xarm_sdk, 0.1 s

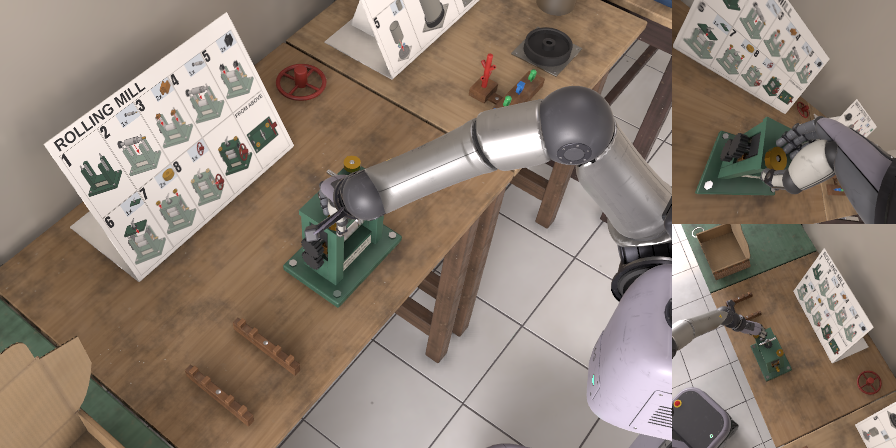R 537 -182 194, 0 -1 -100, 57 -82 1, 34, tips 13 16 104, 18 63 106, 3 62 105, -11 63 102. Base. Camera 350 571 1241, 14 -57 -81, -97 -24 0
arm.set_servo_cartesian([537.3, -181.7, 194.3, 179.7, 0.5, 35.0])
arm.set_gripper_position(358)
arm.move_thumb(12.6, 16.0, 104.3)
arm.move_index(17.7, 62.7, 105.5)
arm.move_middle(3.4, 62.4, 105.1)
arm.move_ring(-10.5, 62.7, 102.3)
base.move(0.0, 0.0, 0.0)

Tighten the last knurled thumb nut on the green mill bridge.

arm.set_servo_cartesian([535.7, -180.6, 193.8, 180.1, 0.1, 67.8])
arm.move_thumb(12.8, 15.6, 104.3)
arm.move_middle(3.0, 62.3, 105.1)
base.move(0.2, 0.0, 0.0)
